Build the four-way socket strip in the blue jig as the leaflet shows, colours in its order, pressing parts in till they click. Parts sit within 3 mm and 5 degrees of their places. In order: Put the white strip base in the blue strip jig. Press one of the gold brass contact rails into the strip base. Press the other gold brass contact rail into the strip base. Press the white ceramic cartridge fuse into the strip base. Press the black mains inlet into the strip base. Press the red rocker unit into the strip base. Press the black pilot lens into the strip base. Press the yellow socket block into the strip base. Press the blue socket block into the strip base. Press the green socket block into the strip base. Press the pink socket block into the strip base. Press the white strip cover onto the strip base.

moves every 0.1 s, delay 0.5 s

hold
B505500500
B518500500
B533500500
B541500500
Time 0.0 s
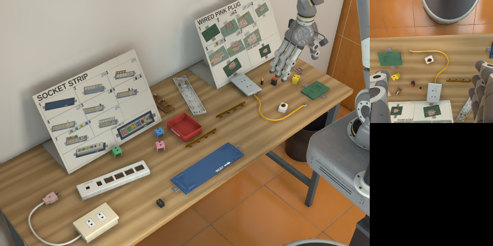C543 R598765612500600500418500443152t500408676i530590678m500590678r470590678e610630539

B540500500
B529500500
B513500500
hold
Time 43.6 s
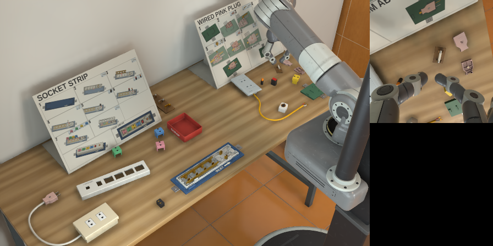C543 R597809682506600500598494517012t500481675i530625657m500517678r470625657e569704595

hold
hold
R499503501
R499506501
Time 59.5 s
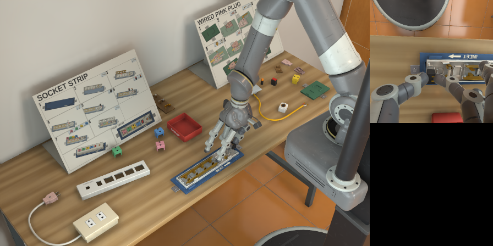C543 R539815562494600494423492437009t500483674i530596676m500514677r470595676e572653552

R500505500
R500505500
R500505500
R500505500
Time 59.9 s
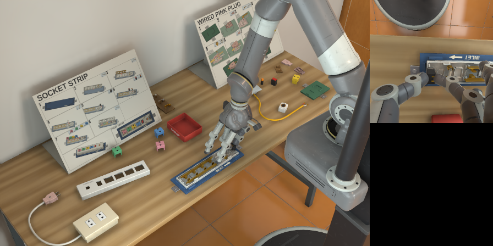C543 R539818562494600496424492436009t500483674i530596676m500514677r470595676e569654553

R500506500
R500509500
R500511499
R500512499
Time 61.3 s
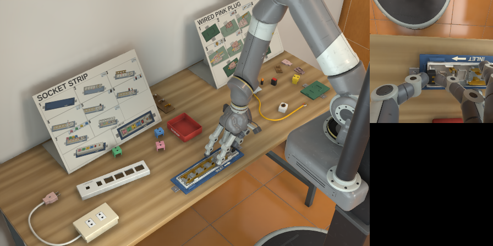C543 R539820562493600496424492436008t500483674i530596676m500515677r470595676e568656554

R500503500t500523489i500499500m500463480
R500506500t500508497i500499500m500486495
Rt500499500i500501500m500501500
Rt500498500i500501500m500502500
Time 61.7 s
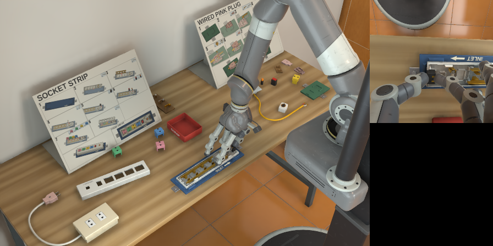C543 R539819562493600496424492436008t500483674i530596676m500515677r470595676e569655554

Rt500497500m500503500
Rt500496500m500503500
Rt500493501i500514492m500508501r500514493
Rt500493501i500517490m500510501r500520489
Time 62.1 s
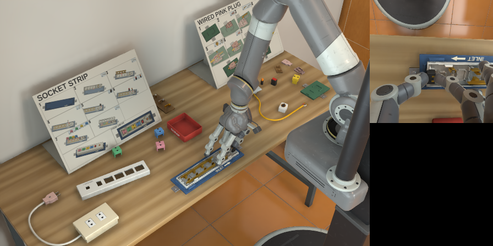C543 R539820562493600496424492436010t500482674i530595676m500515677r470595676e568656554

R500500500t500496501i500516490m500511502r500522486
R500495500i500514490m500505501r500516489
R500488500i500513490r500512491
R501481501i500510492m500498500e512486486
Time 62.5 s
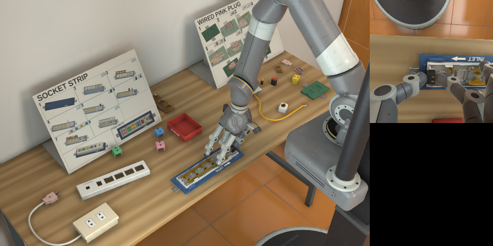C543 R539820562493600496424492436016t500478674i530596676m500517677r470595676e568656555

R502476504i500506495r500503497e516483485
R508478516500504500500r500501499e520486494
R515483530500508500500r500501499e521491504
R520490539499512500500r500504496e519496511
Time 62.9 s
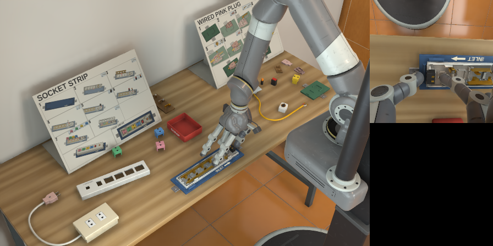C543 R539819562493600496424492436030t500473675i530616664m500527678r470619662e569654553

R522495542499515499500r500504496e515500514
R522497543500517499500e512502515
R522499544500518500500e510503516
R522500544500518500500e508505516
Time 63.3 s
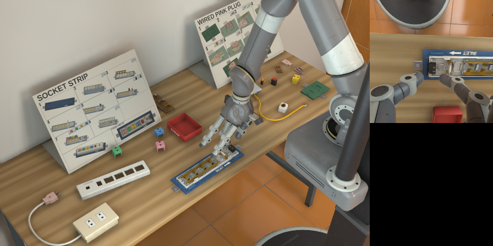C543 R541809567493600497421492439028t500473675i530624657m500525678r470622660e578648550

R523501543500517499500r500504496e507506516
R523500543501517499500
R522500543501518500500
R522500542500518500500r500503497
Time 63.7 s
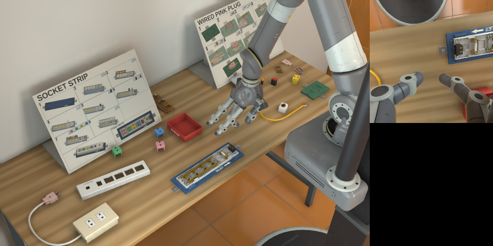C543 R551807586492600497409492460028t500473675i530624657m500525678r470622659e584649557

R522500543500517500500
R522500543500517500500
R523500543501518499500r500503497
R522500543501517499500
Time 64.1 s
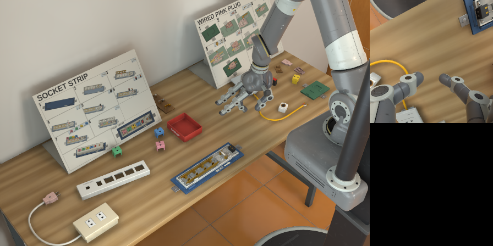C543 R561807605492600500401492486028t500473675i530624657m500525678r470622659e588652564

R522500543500517500500
R522500543500518500500
R522501542501517500500r500503497e499516517
R520502540501517500500e498517517
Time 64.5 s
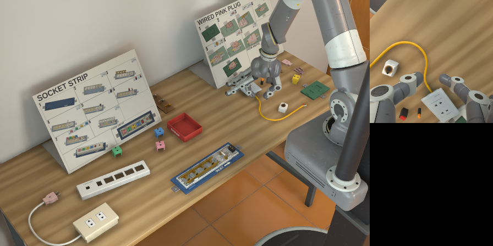C543 R572807624493600501401492514028t500473675i530624657m500525678r470621660e590656572

R518504536501516500500e500518517
R516506530501513500500r500503497e501517515
R512507523500509500500e501515513
R507508513r500503497e501511510
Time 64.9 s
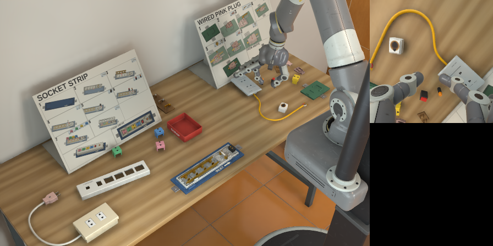C543 R582807644494600503409493540028t500473675i530624657m500525678r470621661e591663580

R503509505501501500500r500503497
R500506500r500503497
Rr500503497
hold
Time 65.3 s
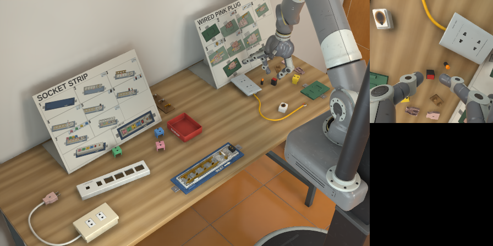C543 R589809659494600504420493559028t500473675i530624657m500525678r470619662e591671587

Rr500505496
hold
R500503500
R500507500r500505496
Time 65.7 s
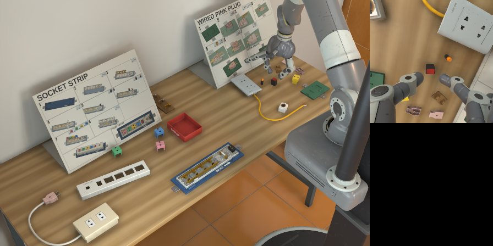C543 R591812661494600504421493561028t500473675i530624657m500525678r470617664e591673589

R500510500r500505496
R500511500500499500500
R500511500
R500511500t500503500m500496500
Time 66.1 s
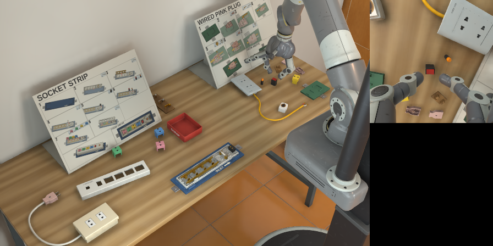C543 R591812661494600505421493561028t500473675i530624657m500525678r470619662e591673589

R500508500t500504500m500495500
R500506500
Rt500504500m500495500
Rt500504500m500495500
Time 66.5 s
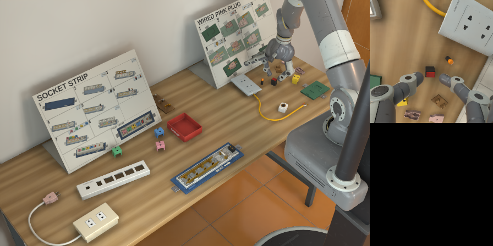C543 R591817661494600504421493561028t500473675i530624657m500525678r470624658e591676591

Rm500495500
Rt500503499m500494498r500499501
Rt500509496i500497503m500484493r500495504
Rt500516493i500493506m500474487r500493506
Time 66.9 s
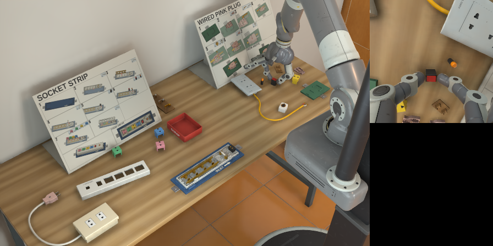C543 R591820661494600504421493561021t500476675i530624657m500520678r470625657e591677592

R500499500t500518493i500492507m500473487r500493506
R500495500t500518493i500492506m500473487r500492506
R500489499i500492506r500492506
R499481497i500492506r500492506
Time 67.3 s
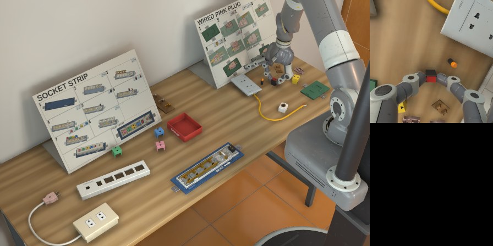C543 R591820661494600504421493561016t500478676i530624658m500518678r470624658e591677592

R496476493500501500500i500492505r500492505
R490476483i500493505r500492505
R484479472500502500500i500497502r500493504
R479485463500502500500i500496502r500493504
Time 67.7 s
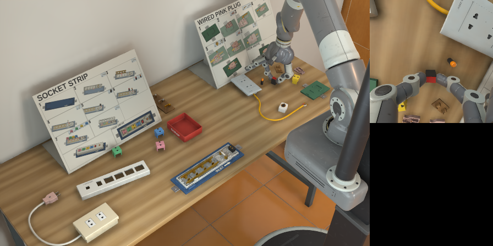C543 R591818661494600504421493561015t500479675i530614666m500517677r470614666e592676591

R476491458500502500500i500501499r500494503
R474496456499503500500e484483473
R474498455499503500500i500506496r500496502
R473500455499502500500r500496502
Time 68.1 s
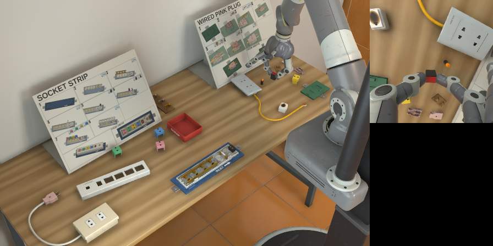C543 R586808653494600505422492562015t500479675i530607671m500517677r470605671e590666583

R474500455500502500500
R474500455500503500500
R474500455499502500500
R474500455499502500500
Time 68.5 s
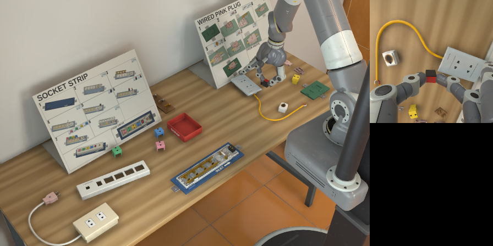C543 R575805634494600506425492565015t500479675i530603674m500517677r470599675e584657571

R474500455499502500500
R474500455499502500500
R474500455500503500500
R474500455500503500500
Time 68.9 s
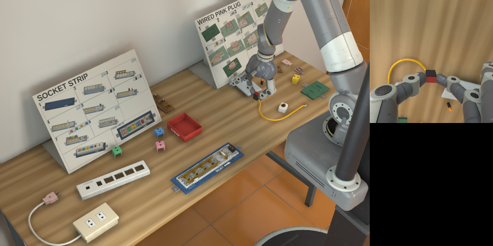C543 R563805614494600506427492568015t500479675i530603674m500517677r470596676e579652559

R474500455499502500500
R474500455499502500500e487498467
R475500455500502500500
R474501455500502501500
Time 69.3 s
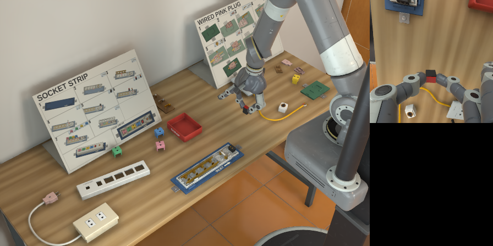C543 R551805594494600506430492571015t500479675i530603674m500517677r470596676e573649547

R475503456500502501500
R477505460500502500500
R480507465499502500500
R486512475
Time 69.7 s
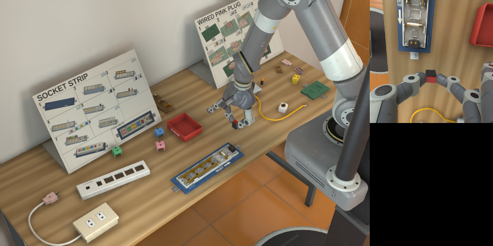C543 R539805574495600506433492573015t500479675i530603674m500517677r470596676e568648532

R491515485
R495514493
R499510498
R501505500
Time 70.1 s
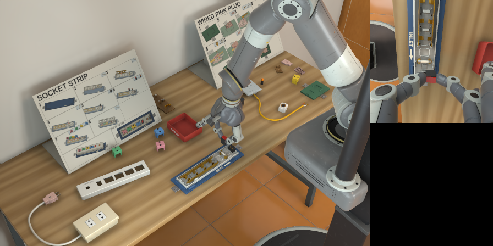C543 R529807556495600507435492576015t500479675i530603674m500517677r470596676e563650520

hold
R500500500500501500500
hold
hold
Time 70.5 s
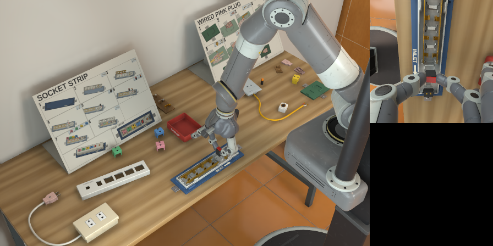C543 R526813552495600506435492576015t500479675i530603674m500517677r470596676e558653520

R500503501499499500500
R499506501
R499508500499500500500
R500507500
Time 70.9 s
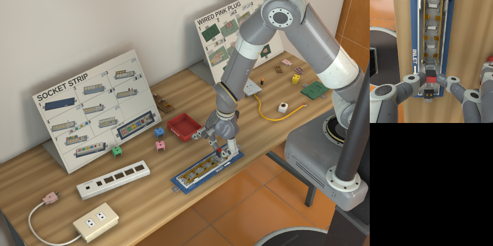C543 R526814552495600506436492577015t500479675i530603674m500517677r470596676e557654520

R501505500
R501504500
R500505500
R500506500
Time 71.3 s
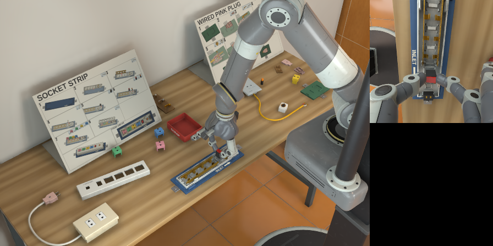C543 R526816552495600505436493576015t500479675i530603674m500517677r470596676e556655523

R500507500
R500508501
hold
R499507500
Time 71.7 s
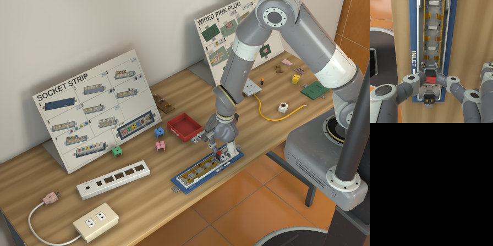C543 R526818552495600505436493576014t500479675i530603674m500517677r470596676e554656525

hold
hold
R500501501
R500497500
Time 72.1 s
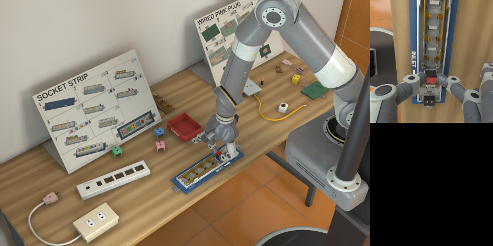C543 R526819552494600505436493576014t500480674i530603674m500517677r470596676e554657526

R500497500
hold
hold
hold
R500502500t500509497i500503498m500486495
